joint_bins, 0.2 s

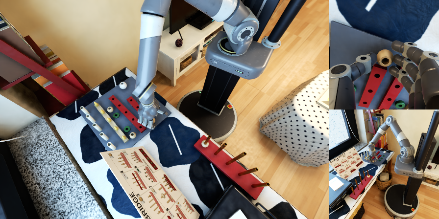R joints 50 50 33 109 -57 41 0, 532 -199 55, 0 0 -100, 100 5 0, 31, tips 0 -26 175, 30 23 177, 0 28 179, -30 23 177. Torso joints 787. Base. Camera 792 99 831, -39 -30 -87, -55 83 -4

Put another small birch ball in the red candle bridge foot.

122 119 141 130 128 141 100 27 128 129 128 128 128 128 128 127 127 128 128 128 128 128 128 128
